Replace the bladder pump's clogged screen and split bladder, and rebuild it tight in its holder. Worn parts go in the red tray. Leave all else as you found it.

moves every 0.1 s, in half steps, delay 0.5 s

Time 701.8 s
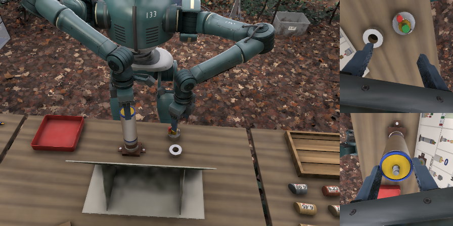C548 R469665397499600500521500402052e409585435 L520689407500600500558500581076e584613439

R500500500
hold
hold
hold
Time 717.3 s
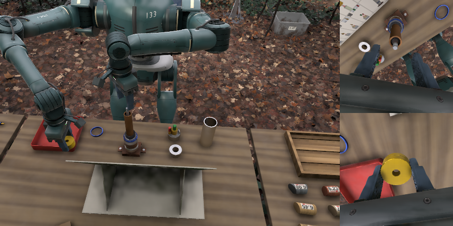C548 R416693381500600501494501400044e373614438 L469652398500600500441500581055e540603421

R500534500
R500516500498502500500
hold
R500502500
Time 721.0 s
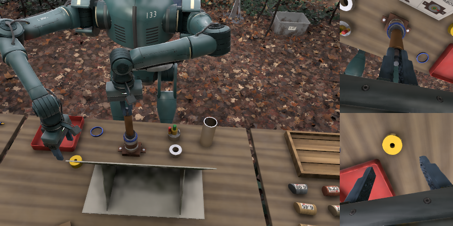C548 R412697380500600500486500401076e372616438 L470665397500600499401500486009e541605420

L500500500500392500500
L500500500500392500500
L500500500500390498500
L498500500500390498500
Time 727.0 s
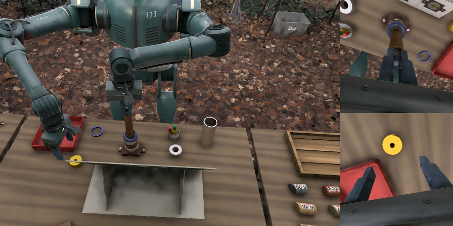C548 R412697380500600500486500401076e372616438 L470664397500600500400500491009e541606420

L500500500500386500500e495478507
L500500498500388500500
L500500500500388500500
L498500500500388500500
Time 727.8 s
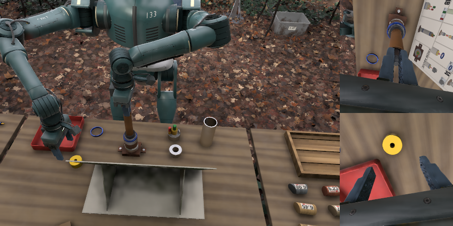C548 R412697380500600500486500401076e372616438 L470664397500600500490500401009e540599422

L498500500498388498500e486470514
L498500500500386498500
L500500498500386498500
L500500500500388500500
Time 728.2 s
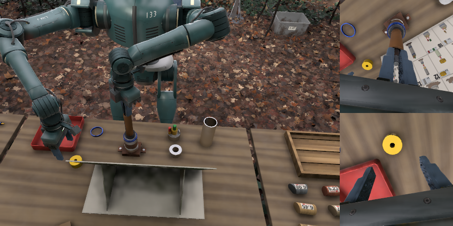C548 R412697380500600500486500401076e372616438 L470664397500600500574500433009e538594424

L500498500498388500500e482470518
L500498500500388498500
L500498498500388498500
L502498498500388500500
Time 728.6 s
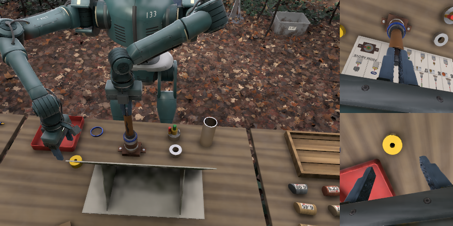C548 R412697380500600500486500401076e372616438 L469664397500600500600500499009e535589426

L502498500498396500500
L500498500498434498500
L500498500500476498500
L502498498500496500500
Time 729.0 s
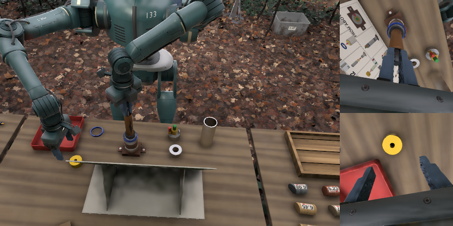C548 R412697380500600500486500401076e372616438 L469664397500600500560500580009e532583430

hold
L500498500500500500514
hold
hold
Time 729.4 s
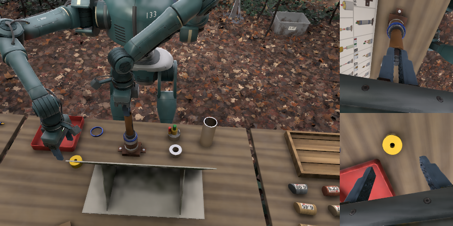C548 R412697380500600500486500401076e372616438 L469664397500600500504500600009e527579433

hold
L500502500500508498500
L500502500500546500500
L500500500500588500500
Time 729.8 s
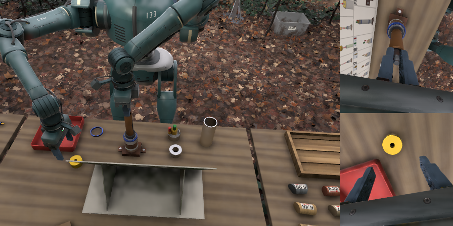C548 R412697380500600500486500401076e372616438 L469664397499600500503500600011e528579433

L500500500500608500500e520522485
L500500500500612500500
L500500500500612502500
L500502500500612502500
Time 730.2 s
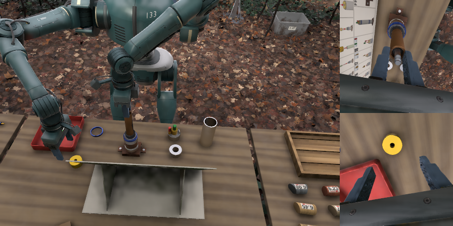C548 R412697380500600500486500401076e372616438 L469664397500600500509500600023e527579433

L500502500500612500500
L500500500500612500500
L500500500500612500500e513520488
L500500500500612500500
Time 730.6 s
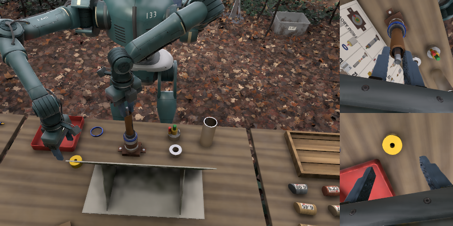C548 R412697380500600500486500401076e372617438 L469664397500600500577500563023e532584430

L498500502500612502500
L500500500502612502500
L500500500500612500500
L500500500500612500500e505518493
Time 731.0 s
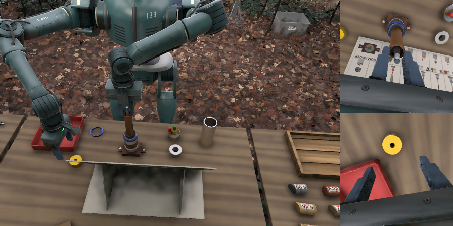C548 R412697380500600500486500401076e372617438 L469664397500600500600500496023e536590426

L500500500500612500500
L500500500500612500500
L500502500500612500500
L500502502502612500500
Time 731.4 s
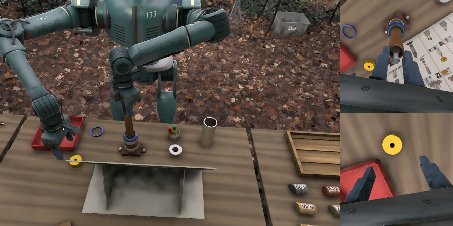C548 R412697380500600500486500401076e372616438 L469664397500600500555500417023e538595424

L500500500502612502500e503516496
L500500500500612502500
L500500500500612500500
L500500500500604500500
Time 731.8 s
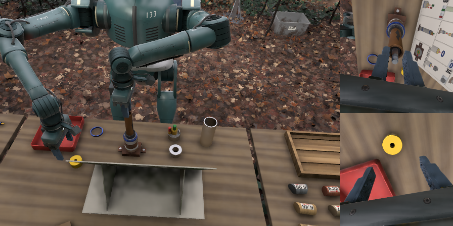C548 R412697380500600500486500401076e372616438 L469664397500600499476499403023e540600422

L500500500500566500500
L500500500500524500500
L500500500500504500500
L500500500500500500477
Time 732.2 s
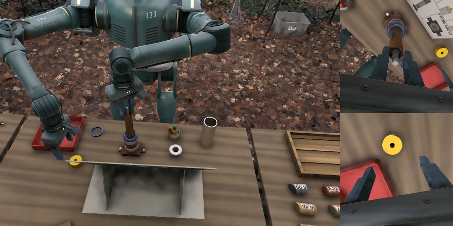C548 R412697380500600500486500401076e372616438 L469664397500600500412499453023e541604421

hold
hold
hold
hold
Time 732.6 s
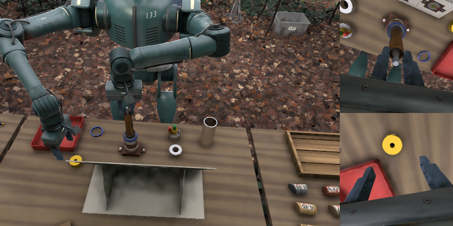C548 R412697380500600500486500401076e372616438 L470664397500600500400500491023e541606420

hold
L498500500500492500500
L498500500500454500500
L500500500500412500500e497482504
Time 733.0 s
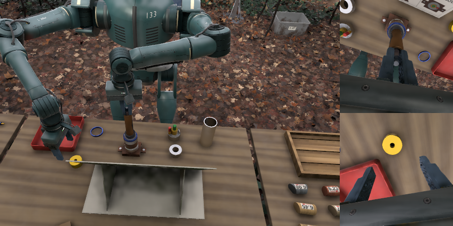C548 R412697380500600500486500401076e372616438 L470664397500600500400500491009e541606420

L500500500500392500500
L500500500500388500500
L498500500500388500500
L498500500500388498500e493476507
L500500500500388500500
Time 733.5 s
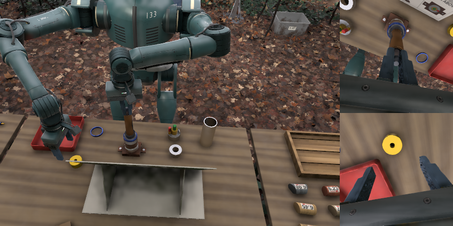C548 R412697380500600500486500401076e372616438 L470664397500600500401500485009e541606420

L500500500500388500500
L500500500500386500500
L498500498500386498500e489476509
L498500498500388498500
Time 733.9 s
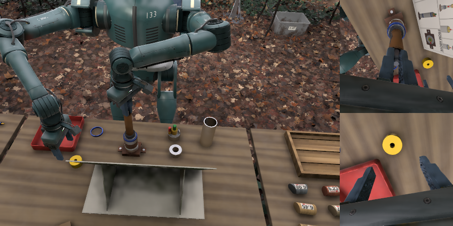C548 R412697380500600500486500401076e372616438 L470664397500600500450500413009e540602421

L500500500500388500500
L500500500498388500500
L500500500500388500500e486470514
L500500498500388498500
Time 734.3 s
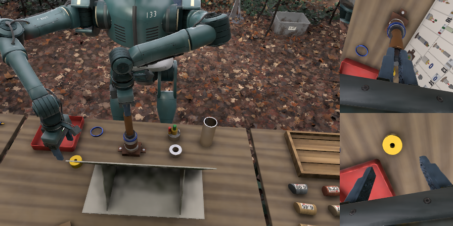C548 R412697380500600500486500401076e372616438 L470664397500600500531500405009e539597423

L500498500500388498500
L500498500500388498500
L500498500500388498500
L500498500500386500500
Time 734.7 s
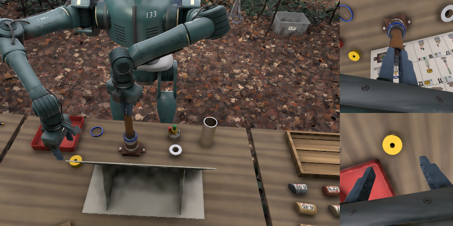C548 R412697380500600500486500401076e372616438 L470664397500600500591500459009e537592425

L500498500500386500500
L500498500500388498500
L500498498500396498500
L500498498500434498500
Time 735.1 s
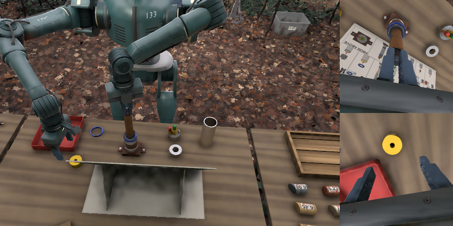C548 R412697380500600500486500401076e372616438 L469664397500600500592500540009e534586428

L502498500498476500500
L502498500
hold
L500498498500500498514
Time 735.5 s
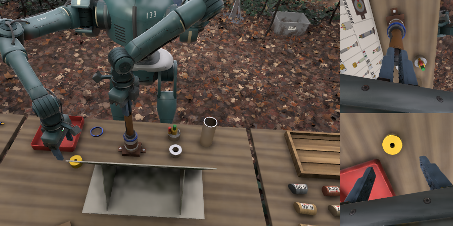C548 R412697380500600500486500401076e372616438 L469664397500600500532500595009e530581431

hold
hold
hold
L500502500500508500500
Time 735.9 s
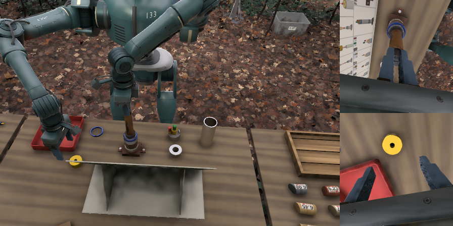C548 R412697380500600500486500401076e372616438 L469664397499600500503500600009e528579433

L500502500500546500500
L500500500500588502500
L500500500500608502500e522522485
L500500502500610500500
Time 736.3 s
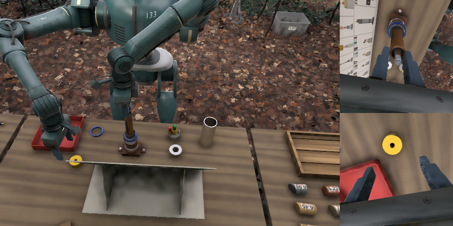C548 R412697380500600500486500401076e372616438 L469664397500600500503500600023e528579433

L500500502500612500500
L500500500500612500500
L500502500500612500500
L500502500500610500500
